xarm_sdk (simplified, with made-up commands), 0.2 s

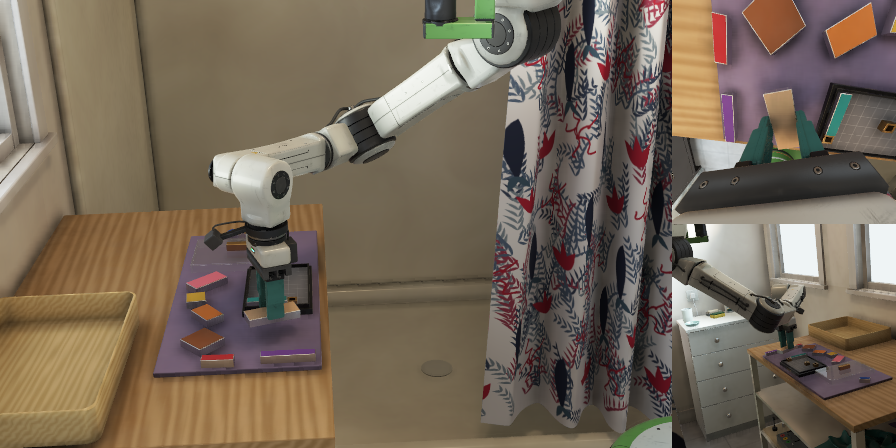R 722 174 64, 1 0 -100, 50 -87 0, 34. Base. Camera 380 1523 792, 15 -91 -39, -99 -15 -4
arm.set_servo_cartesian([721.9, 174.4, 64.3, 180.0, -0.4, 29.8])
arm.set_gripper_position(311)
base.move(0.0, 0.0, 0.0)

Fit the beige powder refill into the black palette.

arm.set_servo_cartesian([730.0, 139.9, 80.0, 180.2, 0.0, 23.3])
arm.set_gripper_position(260)
